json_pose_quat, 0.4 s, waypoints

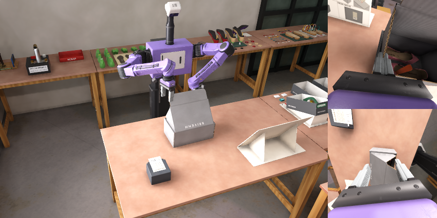R 558 -199 358, 5 -2 -100, -95 -30 -4, 70. L 489 106 166, 81 4 -58, 8 -100 4, 2. Base. Camera 1936 -707 1255, -78 28 -56, 33 95 1
{"right": {"position": [0.558, -0.199, 0.358], "rotation": [0.004, -0.805, 0.593, -0.025], "gripper": 0.070}, "left": {"position": [0.489, 0.106, 0.166], "rotation": [0.000, -0.887, -0.047, -0.459], "gripper": 0.002}, "base": [0.000, 0.000, 0.000]}

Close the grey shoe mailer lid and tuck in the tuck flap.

{"right": {"position": [0.552, -0.076, 0.354], "rotation": [-0.002, -0.724, 0.690, -0.002]}, "left": {"rotation": [-0.002, -0.887, -0.046, -0.460], "gripper": 0.000}}
